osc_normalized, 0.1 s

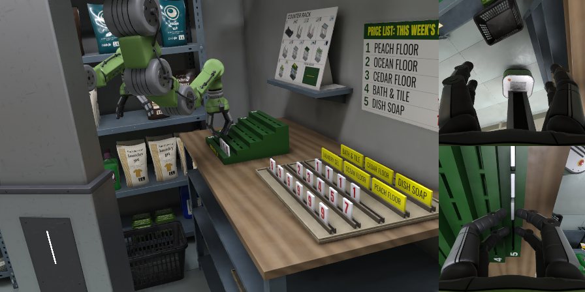R 552 -297 93, 1 -2 -100, -45 89 -3, 14, tips 19 -16 146, 18 14 146, -18 12 146, -18 -13 146. L 640 102 167, 0 0 -100, 0 -100 0, 126, tips 18 74 147, 18 -74 147, -18 -74 147, -18 74 147. Base. Camera -852 -596 503, 93 20 -31, 18 -98 -9

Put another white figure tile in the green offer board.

[-0.098, -0.093, 0.017, 0.000, 0.000, 0.000, 0.72, 0.000, 0.000, 0.000, 0.000, 0.000, 0.000, 0.000, 0.000, 0.000, 0.000, 0.000, 0.000, 0.000, 0.000, 0.000, 0.000, 0.000, 0.000, -1.00, 0.000, 0.000, 0.000, 0.000, 0.000, 0.000, 0.000, 0.000, 0.000, 0.000, 0.000, 0.000, 0.000, 0.000, 0.000]
